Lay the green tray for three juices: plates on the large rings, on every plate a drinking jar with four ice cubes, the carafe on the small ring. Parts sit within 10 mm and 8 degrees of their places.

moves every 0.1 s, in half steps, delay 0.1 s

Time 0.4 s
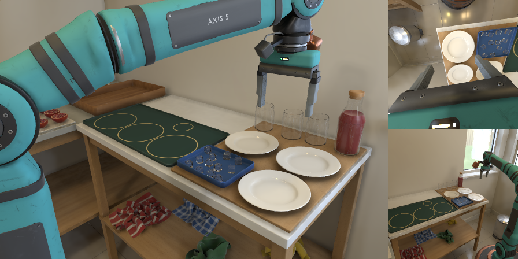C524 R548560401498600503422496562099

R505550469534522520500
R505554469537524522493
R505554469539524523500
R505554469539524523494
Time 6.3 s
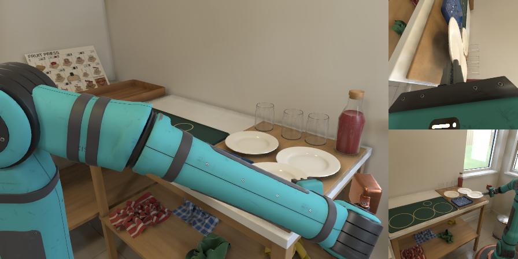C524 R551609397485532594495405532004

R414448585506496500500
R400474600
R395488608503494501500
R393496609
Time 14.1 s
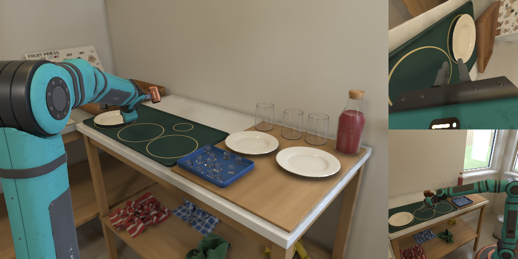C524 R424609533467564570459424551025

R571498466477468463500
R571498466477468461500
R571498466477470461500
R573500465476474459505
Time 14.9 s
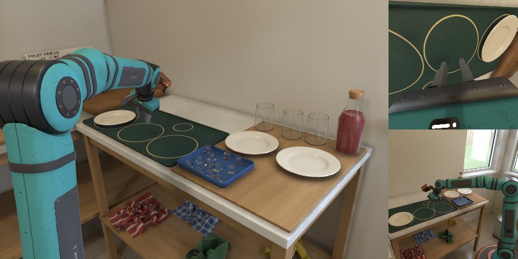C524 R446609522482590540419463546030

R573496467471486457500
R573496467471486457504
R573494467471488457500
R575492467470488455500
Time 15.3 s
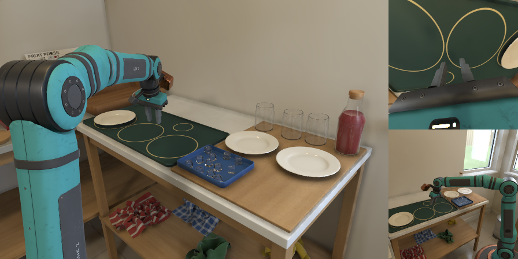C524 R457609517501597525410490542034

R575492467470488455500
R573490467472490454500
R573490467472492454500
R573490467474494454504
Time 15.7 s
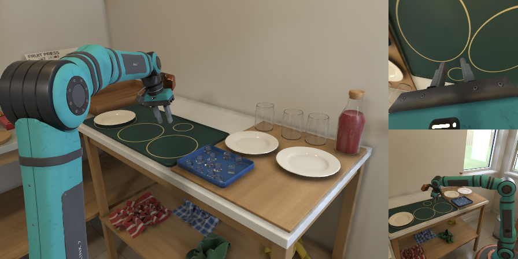C524 R469608513523597510408518535034

R574490469474496452500
R572488470475498451500
R572486470477500451500
R570486470477500451506
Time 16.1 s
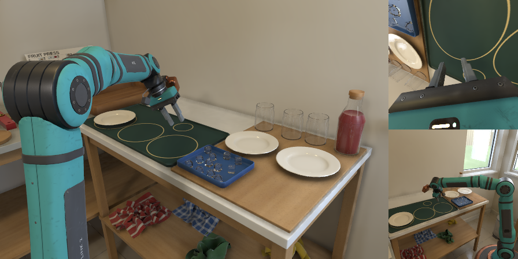C524 R481607508546589497415545529038

R570486470479502450500
R570486470479502448500
R568486471479502448500
R570484470479502448500
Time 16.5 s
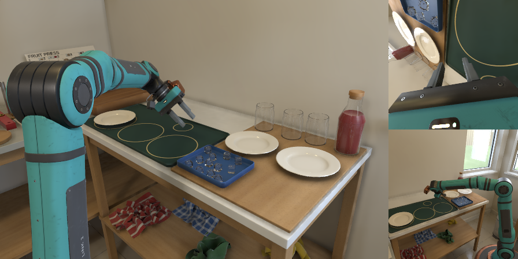C524 R492605503568573487431569522044

R573488472479502450500
R577494471482502451500
R582512469484502457500
R583528471486502465500
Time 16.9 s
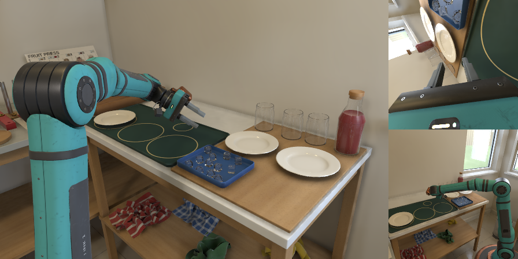C524 R504603499584550479452587514044

R568536476
R549532484496500487500
R528522489
R515512493
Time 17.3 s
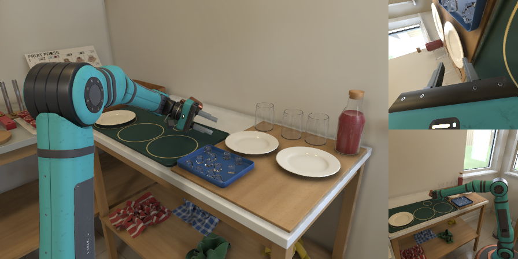C524 R515608495590535476466594509044

R507506496500500500500
hold
hold
hold
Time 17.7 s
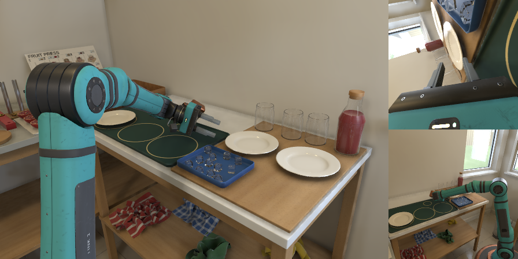C524 R517610495591534476467594509044

R513510494
R525524492
R534530489
R539528489
R540518487
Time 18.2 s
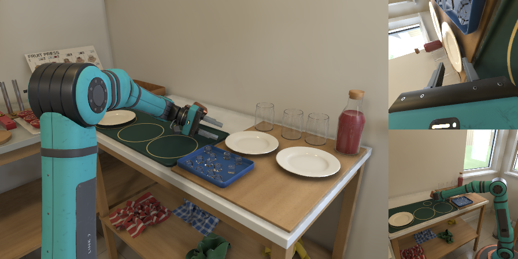C524 R520613494591534476467594509044

R542510486
R540506487
R536504488
R528502491
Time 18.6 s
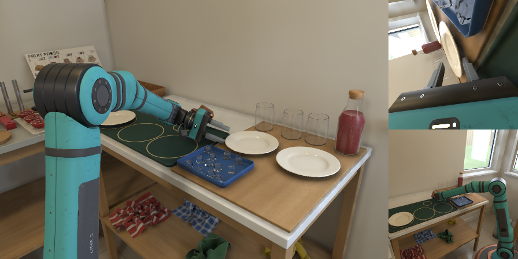C524 R526616493591534476467594509044

R523498492
hold
R507496496
hold
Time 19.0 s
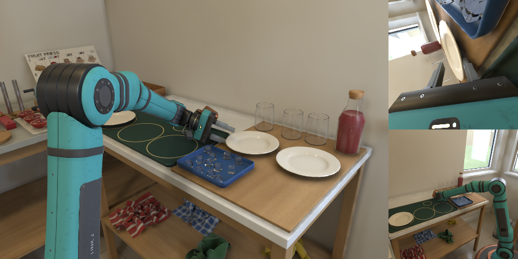C524 R530616492591534476467594509044

R501496497500500500460
R501498497500500500460
R501498497500500500462
hold
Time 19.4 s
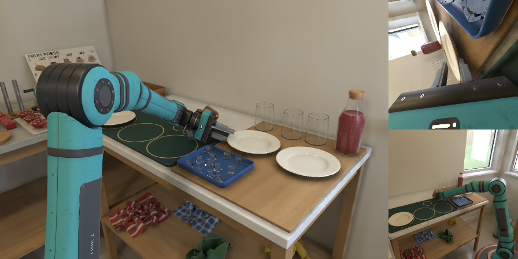C524 R530616491591534476467594509017

hold
hold
R496472499499500496500
R489446499497500492500
R470416499499496490500
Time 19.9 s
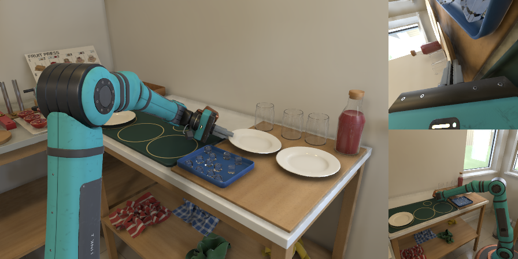C524 R530616491591534476467594509004

R446404497499488490500
R412420495500480494500
R386446491499472496500
R365474492499466498500
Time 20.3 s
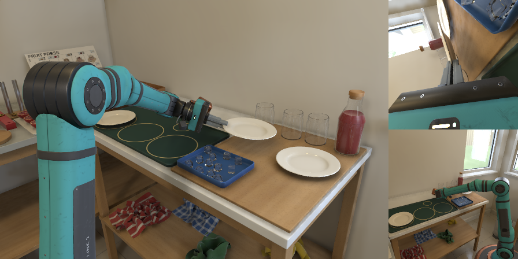C524 R523604492593531480470595506004

R358490490500464500500
R354498491500464500500
R352502492500464500500
R352502492500464500500
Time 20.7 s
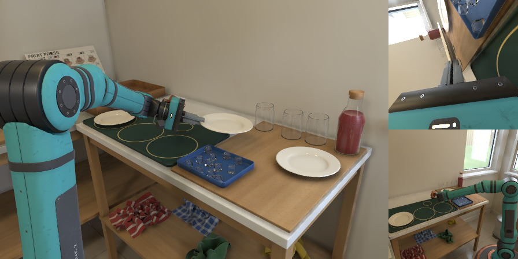C524 R502601491595531498469595500004

R351502490501464502500
R351502490501464502500
R353506489501464502500
R367516491499468503500
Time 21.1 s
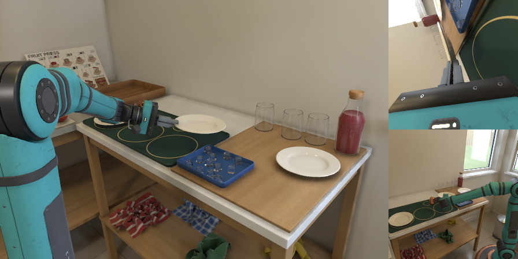C524 R478601490593532517469595494004

R386524493499472504500
R420532495499480504500
R453530497499488504500
R478524497
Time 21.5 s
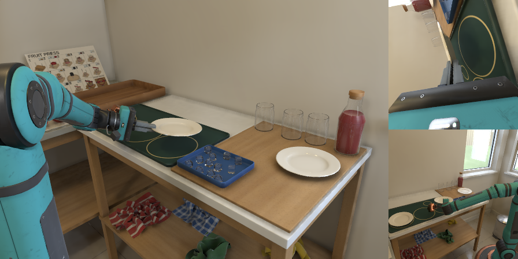C524 R459605489588534532468594488004

R491516497
hold
hold
hold
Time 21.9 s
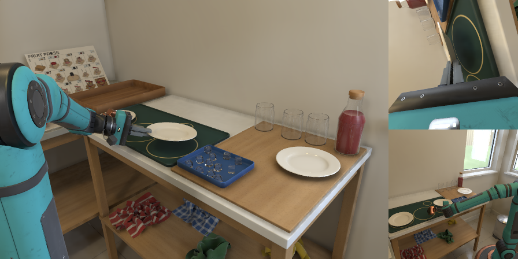C524 R456609489587536533466593487004

hold
R503512497
R504526499500500500500
R504536499
R503536497
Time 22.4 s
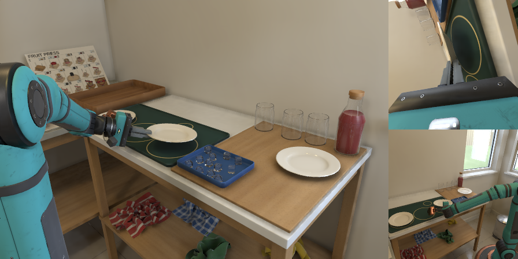C524 R456610489587536533466593487004

R501528496500500500500
R501522496499500504516
R499518498499500509500
R499516498496500512500
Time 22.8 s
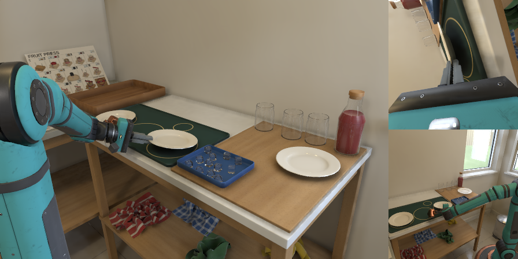C524 R457616489587538533465593486005

R497518497494500515500
R497516497494500515500
R497510497496500512500
hold
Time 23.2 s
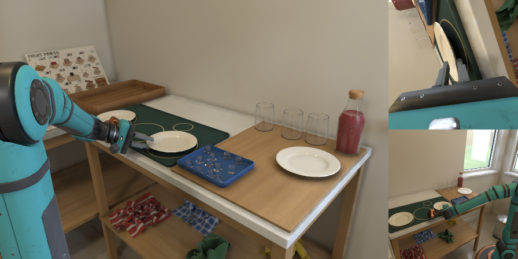C524 R456619489584544532459590484020

hold
hold
hold
R491496492501500502500
R479492488499500503500
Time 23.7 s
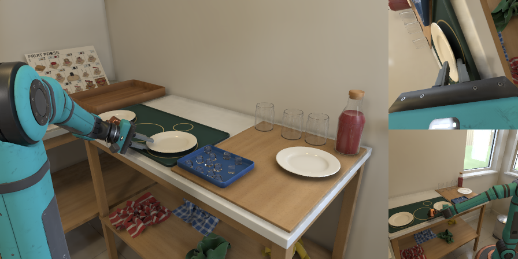C524 R456620489582548532456588483020

R465482482499500504500
R460468480
R475444475499506503500
R503426470500512500500
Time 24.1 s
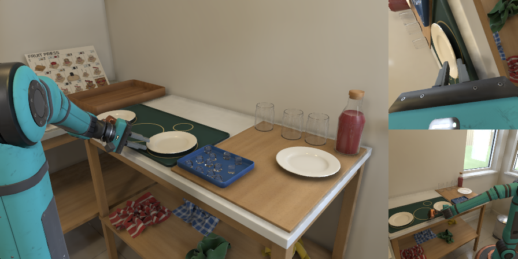C524 R452618487581549531454587483020

R553432468499520496500
R599448469500528494500
R634468471499532492500
R649478472499536492510
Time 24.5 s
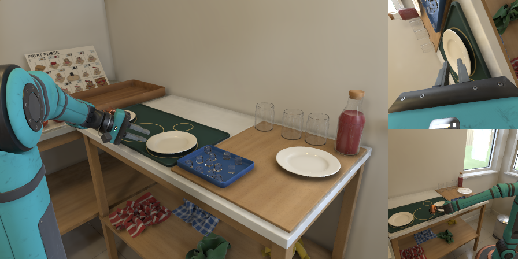C524 R456608483584548524454588486020

R653484473499536492500
R655486472499536492500
R655488472499536492500
R655488472501536491506
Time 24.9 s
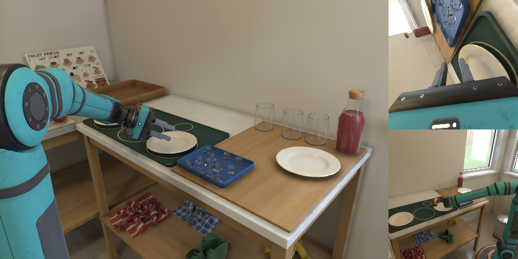C524 R480606479589545507455589494030

R655488472501534491500
R655488472499534492500
R653486473499534492500
R653488473499536492508
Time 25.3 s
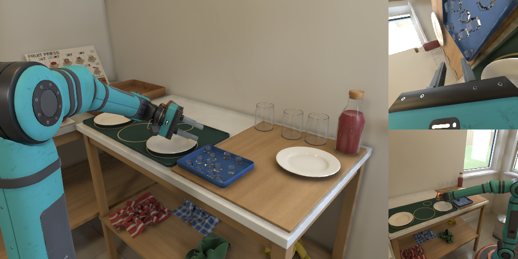C524 R504604475590542490458591503036

R653488473499536492500
R653490473499536492500
R653496471499534492500
R648506470499530492500
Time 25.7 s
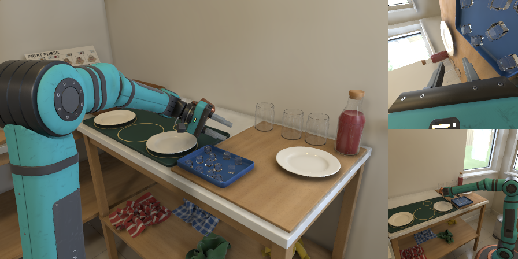C524 R528603471588538472463592510044

R633522469499524492500
R614534469500518494500
R582536473
R554532478
